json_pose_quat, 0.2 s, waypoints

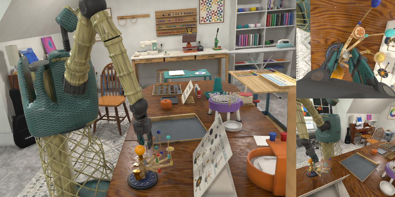R 379 -572 946, 12 17 -98, 85 -52 1, 29. Base. Camera 132 -1646 1560, 24 92 -32, 96 -27 -8
{"arm": {"position": [0.379, -0.572, 0.946], "rotation": [0.045, -0.867, -0.488, -0.094], "gripper": 0.029}, "base": [0.000, 0.000, 0.000]}

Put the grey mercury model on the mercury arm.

{"arm": {"rotation": [0.045, -0.867, -0.488, -0.095]}}
